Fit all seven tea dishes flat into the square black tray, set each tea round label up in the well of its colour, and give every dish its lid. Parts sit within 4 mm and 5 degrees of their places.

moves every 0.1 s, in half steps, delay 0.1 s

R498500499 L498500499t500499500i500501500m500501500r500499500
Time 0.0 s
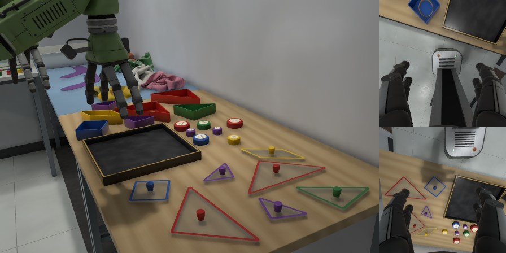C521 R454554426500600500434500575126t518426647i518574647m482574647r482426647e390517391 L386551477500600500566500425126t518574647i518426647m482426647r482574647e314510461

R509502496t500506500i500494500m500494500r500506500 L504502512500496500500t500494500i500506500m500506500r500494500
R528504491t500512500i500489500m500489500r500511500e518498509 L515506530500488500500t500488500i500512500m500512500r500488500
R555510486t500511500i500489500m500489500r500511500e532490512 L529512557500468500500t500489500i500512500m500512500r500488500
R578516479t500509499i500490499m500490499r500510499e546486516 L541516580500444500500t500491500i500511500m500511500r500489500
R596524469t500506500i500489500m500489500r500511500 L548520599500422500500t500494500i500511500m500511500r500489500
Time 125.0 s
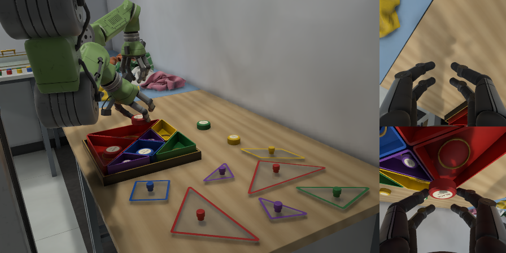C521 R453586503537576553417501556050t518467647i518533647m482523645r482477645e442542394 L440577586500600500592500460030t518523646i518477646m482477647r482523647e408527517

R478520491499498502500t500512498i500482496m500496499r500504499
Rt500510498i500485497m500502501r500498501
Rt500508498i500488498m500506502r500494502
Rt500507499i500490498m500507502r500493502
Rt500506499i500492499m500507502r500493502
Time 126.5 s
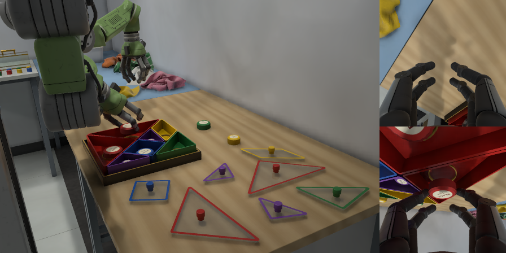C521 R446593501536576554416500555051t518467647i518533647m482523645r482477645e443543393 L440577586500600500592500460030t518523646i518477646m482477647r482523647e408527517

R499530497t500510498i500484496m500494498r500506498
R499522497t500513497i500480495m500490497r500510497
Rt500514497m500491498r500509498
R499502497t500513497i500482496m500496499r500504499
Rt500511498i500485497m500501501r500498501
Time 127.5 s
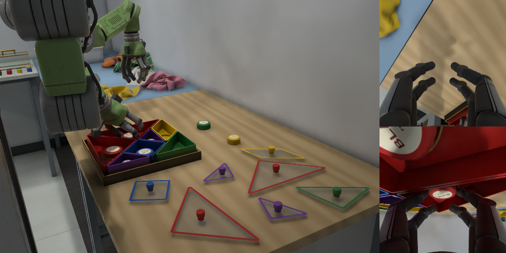C521 R446600501536576554417500555051t518466647i518533647m482520644r482479645e443544393 L440577586500600500592500460030t518523646i518477646m482477647r482523647e408527517

Rt500498500i500501500m500500499r500500499
Rt500498500i500502499m500502499r500498499
Rt500496500i500504500m500504500r500496500
Rt500498500i500503500m500506501r500494501
Rt500501500i500500501m500513503r500488502
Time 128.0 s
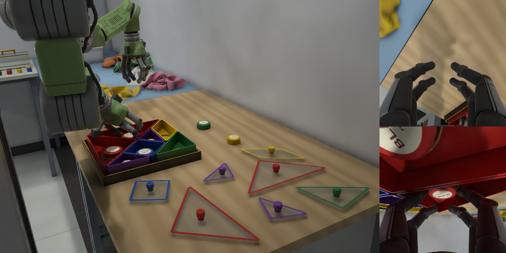C521 R446600501536576554416500555057t518463647i518536647m482519643r482481643e443544393 L440577586500600500592500460030t518523646i518477646m482477647r482523647e408527517

Rt500503500i500498500m500513503r500488503
R499498497m500510502r500490502
R499488497
R499476497m500503501
R499464497
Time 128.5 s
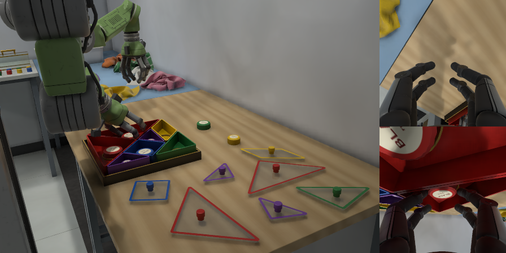C521 R446599501536576554416500555056t518465647i518536647m482533646r482467646e443543393 L440577586500600500592500460030t518523646i518477646m482477647r482523647e408527517

R499458497501500498500m500501500r500499500
R498456499i500499500
R499464497
R499478497
hold
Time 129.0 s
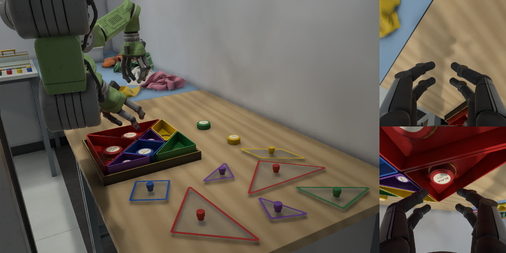C521 R446589501536576555416500555055t518465647i518536647m482535646r482466646e444542392 L440577586500600500592500460030t518523646i518477646m482477647r482523647e408527517

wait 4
R499500497
hold
hold
hold
R517496506500502500500t500499500i500501500m500502501r500498501
R537494516499506502500
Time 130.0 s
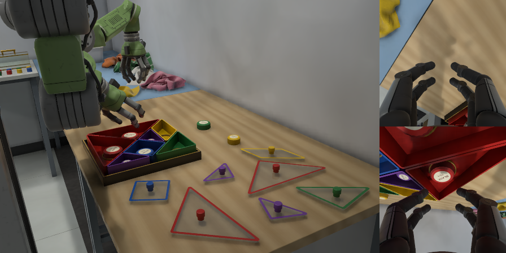C521 R446589501536576555416500555055t518465647i518535647m482535646r482466646e444542392 L440577586500600500592500460030t518523646i518477646m482477647r482523647e408527517

R562494527498512504500m500501500r500498500
R582496538498520504500
R600496547496530503500
R611498550496538503500
R615498552497542501500
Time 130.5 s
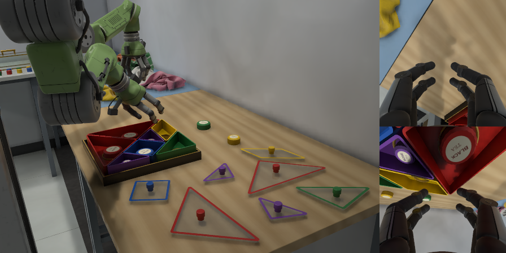C521 R463588509541578548425499566056t518464647i518536647m482536647r482464647e441543402 L440577586500600500592500460030t518523646i518477646m482477647r482523647e408527516

R617498553498544499500
R615498552501544498500
R613500551502542496500
R606514548502536496500
R593530541502530496500
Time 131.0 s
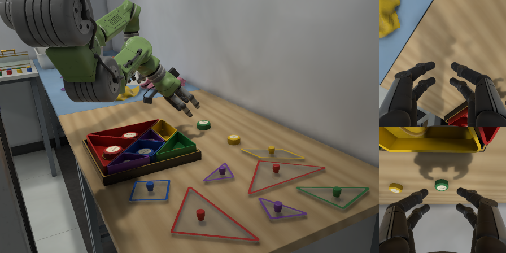C521 R494589523555578529454500589056t518464647i518536647m482536647r482463646e445540429 L440577586500600500592500460030t518523646i518477646m482477647r482523647e408527516

R555548524502520496500
R519558507502512496500
R499552497
R497536496
R497518496
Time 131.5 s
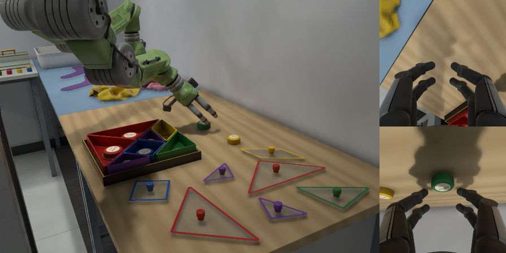C521 R507600529561577520470500595056t518464647i518536647m482536647r482463646e451536443 L440578586500600500592500460030t518523646i518477646m482477647r482523647e408527516

hold
hold
hold
R498500499t500506500i500494500m500494500r500506500
R498502499t500511500i500490500m500489500r500511500
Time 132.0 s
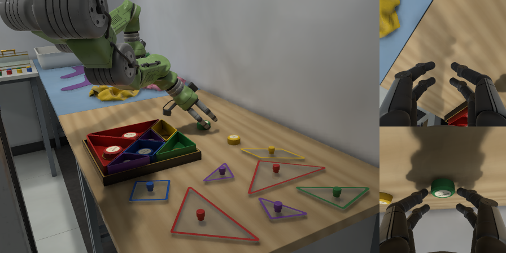C521 R507603529561576520469500595056t518464647i518536647m482536647r482463646e451536443 L440578586500600500592500460030t518523646i518477646m482477647r482523647e408527516

Rt500504499i500494499m500495499r500505499
Rt500501500i500498500m500499500r500501500
Rm500497500r500504500
Rt500506499i500494499m500494499r500506499
Rt500510498i500487497m500487497r500512497
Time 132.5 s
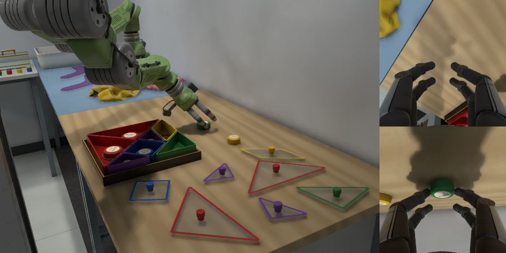C521 R507603529561576520469500595046t518469647i518531647m482529646r482470646e451536443 L440577586500600500592500460030t518523646i518477646m482477647r482523647e408527516

Rt500513497i500481495m500484496r500515496
Rt500512497
R499496497t500514497i500480495m500491498r500509498
R499476497i500481495m500497499r500504499
R498452495t500512497i500483496m500501500r500499501
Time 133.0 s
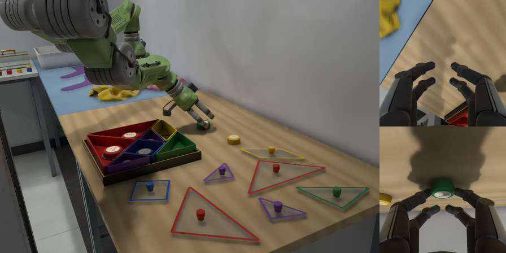C521 R507603529561576520469500595042t518471647i518529647m482512643r482487642e451536443 L440577586500600500592500460030t518523646i518477646m482477647r482523647e408527516

R496426487499506502500t500509498i500487497m500506502r500495502
R490414470499514502500t500507498i500490498m500508503r500492503
R477432432501522503500t500506498i500492498m500508502r500492502
R463466393498530504500t500505499i500493499m500507502r500493502
R456490372498536504500t500507498i500490498m500502500r500498500
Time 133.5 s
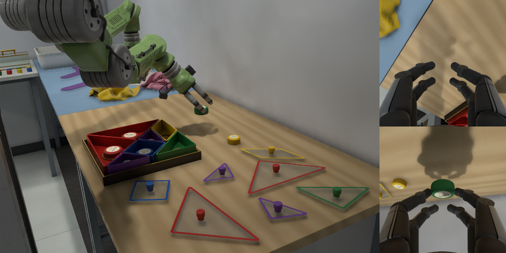C521 R505587522561577515477499597043t518471647i518530647m482518645r482482645e449537437 L440578586500600500592500460030t518523646i518477646m482477647r482523647e408527516

R455496369498538499500t500510498i500485497m500495499r500504499
R457500365499538497500t500514497i500480495m500489497r500510497
R457502370497538496500m500490497r500510497
R461506379497534496500t500513496i500482495m500495498r500505498
R464510394497526496500t500509498i500486497m500503501r500497501
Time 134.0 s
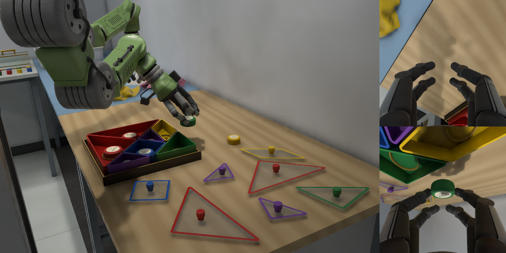C521 R493585489563578496508499600042t518472647i518530647m482512643r482487643e443541415 L440577586500600500592500460030t518523646i518477646m482477647r482523647e408527516

R475518422499516497500t500507498i500489497m500508502r500493502
R483524453498508499500t500506499i500491499m500509503r500491503
R493518478t500505499i500493499m500508502r500492502
R497508492t500506499i500491499m500504501r500496501
R499502497500502500500t500507499i500489498m500499500r500501500
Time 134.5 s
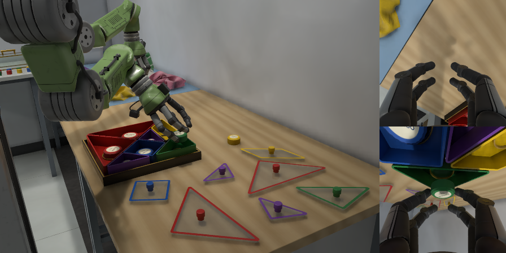C521 R488590472563577487520500598043t518471647i518530647m482519645r482480645e441542403 L440577585500600500592500460030t518523646i518477646m482477647r482523647e408527517

Rt500510497i500485496m500495498r500505498
Ri500484496m500494498r500506498
Ri500486496m500497499r500503499
R499498497t500509498i500487497
Rt500508498m500501501r500499501
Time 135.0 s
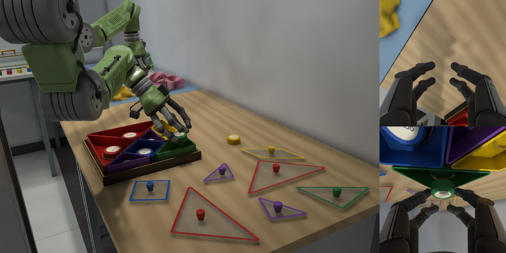C521 R488590472563577487521500598042t518472647i518530647m482516644r482484644e441542403 L440577586500600500592500460030t518523646i518477646m482477647r482523647e408527516

Ri500488497
Rm500501500r500499500
R499502497m500501500r500499500
R496514498
R495528497
R496534498t500509498i500487497m500499500r500501500
R499534497
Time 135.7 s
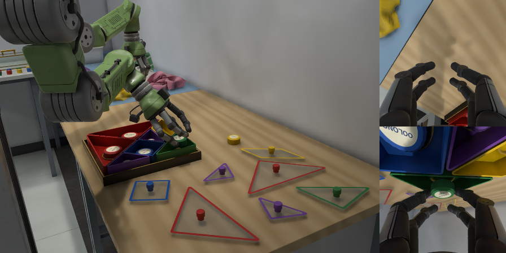C521 R487594472563577486521500598043t518471647i518530647m482517644r482482644e441543403 L440577586500600500592500460030t518523646i518477646m482477647r482523647e408527516

R499528497i500486497
R499522497i500487497
R498510499
hold
Rt500508498i500488497m500501500r500499500
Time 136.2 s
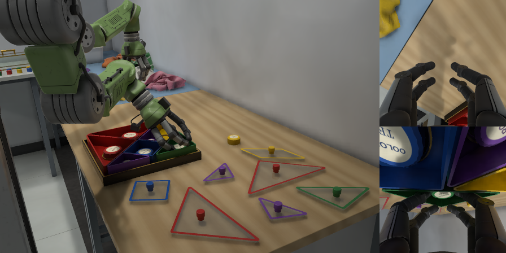C521 R487600472563577486521500598042t518471647i518530647m482516644r482483644e441544404 L440577586500600500592500460030t518523646i518477646m482477647r482523647e408527516

Rm500502500r500498500
Rt500506499i500492498m500501500r500499500
Rt500502500i500497500
Rt500499500i500501500m500499500r500501500
Rt500499500i500501500m500501500r500499500
Rt500498500i500502500m500502500r500498500
Rt500498500i500502500m500503500r500497500
Rt500497500i500503500m500503500r500497500
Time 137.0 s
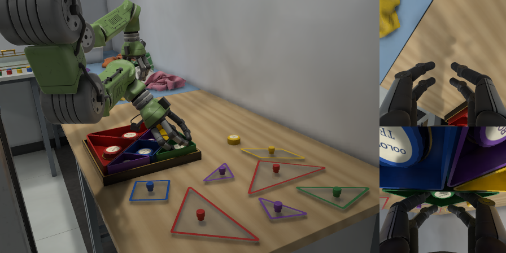C521 R487600472563577487521500598047t518469647i518532647m482518644r482481644e441544404 L440577586500600500592500460030t518523646i518477646m482477647r482523647e408527516

Rt500499500i500501500m500508501r500492501
Rt500501500i500499500m500510502r500491502
Ri500498500r500491502
R500500496m500509502r500491502
R500492496m500506501r500492501
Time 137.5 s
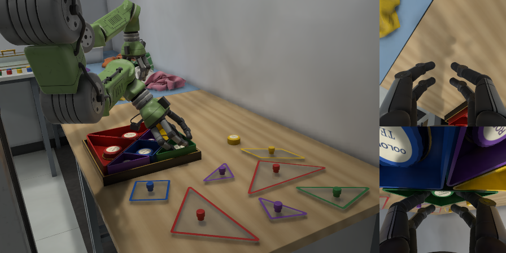C521 R487599472563577487521500598049t518468647i518533647m482526645r482475645e441544404 L440577586500600500592500460030t518523646i518477646m482477647r482523647e408527516

R500480496m500502500r500494501
R501464498r500499500
R499458497501500498500r500501500
R499460497i500499499
R499466497
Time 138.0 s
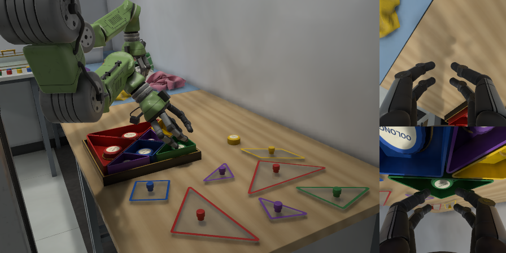C521 R487593472563577487521500598048t518469647i518532647m482531646r482468646e441543403 L440577586500600500592500460030t518523646i518477646m482477647r482523647e408527516

R499480497
hold
hold
hold
R516496504503502504500t500499499i500501500m500501500r500499500
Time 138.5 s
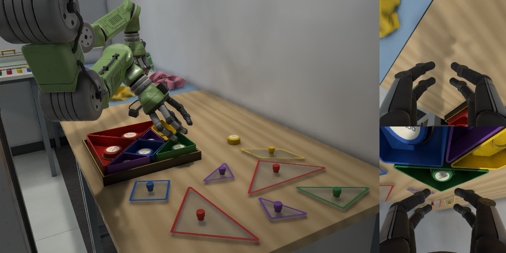C521 R487589472563576487521500598046t518469647i518531646m482531646r482469646e441542403 L440578586500600500592500460030t518523646i518477646m482477647r482523647e408527517

R537494512505504507500
R562492523512512515500e510492537
R584494529521522524500
R598496537526532536500
R608498540529538544500
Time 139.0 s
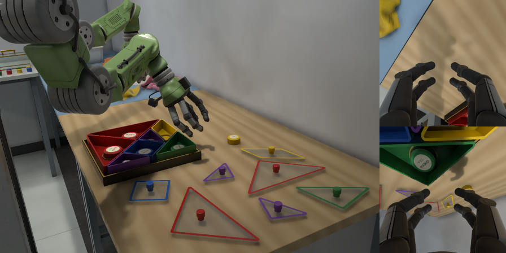C521 R501588477550586489533493594048t518468646i518532646m482531646r482468646e443541410 L440577586500600500592500460030t518523646i518477646m482477647r482523647e408526516

R618498542529544549500
R617504540527546548500
R598526532520544544500
R571550523515536537500
R537562510510524525500
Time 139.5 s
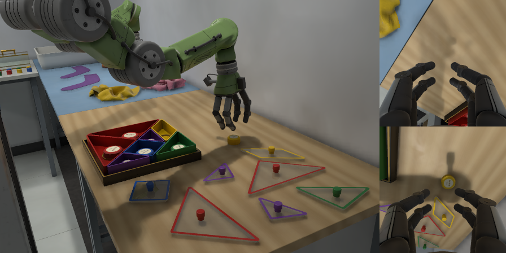C521 R528592488508600497569497573048t518468646i518532646m482531646r482468646e467534432 L440578586500600500592500460030t518523646i518477646m482477647r482523647e408527516

R511560501505512512500
R495548497
R492534498
R495518497
hold
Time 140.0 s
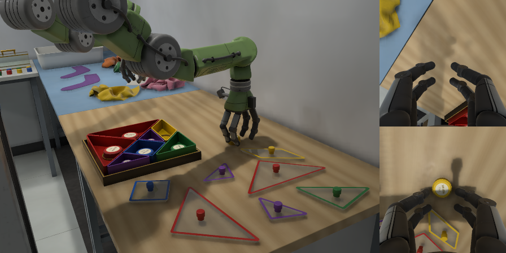C521 R531605489500600500574500567048t518468646i518532646m482531646r482468646e476531436 L440577586500600500592500460030t518523646i518477646m482477647r482523647e407527516

hold
hold
R499500497t500502500i500498500m500498500r500502500
Rt500508500i500492500m500492500r500508500
R497500496t500506500i500496500m500496500r500505500
